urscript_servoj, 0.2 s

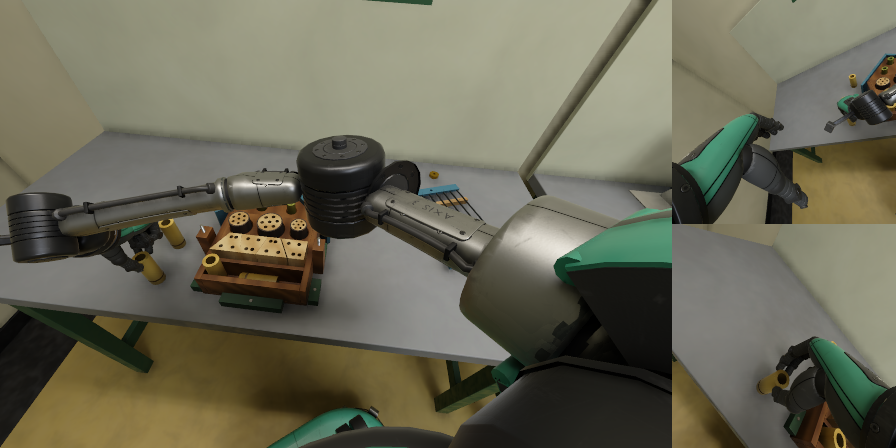R joints 83 -5 -92 69 42 -86 93, 532 133 76, -1 0 -100, 97 -24 -1, 23, tips 15 29 124, 24 66 126, 6 67 125, -10 40 59, -21 39 53. L joints 107 85 -62 117 94 -91 24, 410 331 396, 0 0 -100, -99 16 0, 96, tips 15 12 123, 21 -106 124, 4 -106 125, -13 -107 122, -28 -104 102. Torso joints 273. Base. Head -28 43. Camera 114 -39 506, 58 -34 -74, -46 -88 4
servoj([1.4408, -0.0911, -1.6039, 1.2126, 0.7246, -1.4923, 1.6171]) # right
rq_move(194) # right
set_thumb([0.015, 0.029, 0.124]) # right
set_index([0.024, 0.066, 0.126]) # right
set_middle([0.006, 0.067, 0.125]) # right
set_ring([-0.010, 0.040, 0.059]) # right
set_little([-0.021, 0.039, 0.053]) # right
servoj([1.8693, 1.4782, -1.0763, 2.0417, 1.6463, -1.5876, 0.4268]) # left
rq_move(0) # left
set_thumb([0.015, 0.012, 0.123]) # left
set_index([0.021, -0.106, 0.124]) # left
set_middle([0.004, -0.106, 0.125]) # left
set_ring([-0.013, -0.107, 0.122]) # left
set_little([-0.028, -0.104, 0.102]) # left
set_torso([0.273])
set_base([0.000, 0.000, 0.0000])
set_head([-0.4859, 0.7499])

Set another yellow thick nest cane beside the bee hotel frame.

rq_move(233) # right
set_thumb([0.016, 0.039, 0.121]) # right
set_index([0.023, 0.059, 0.124]) # right
set_middle([0.006, 0.063, 0.123]) # right
set_ring([-0.010, 0.041, 0.058]) # right
set_little([-0.021, 0.040, 0.052]) # right
set_base([0.000, 0.000, -0.0001])
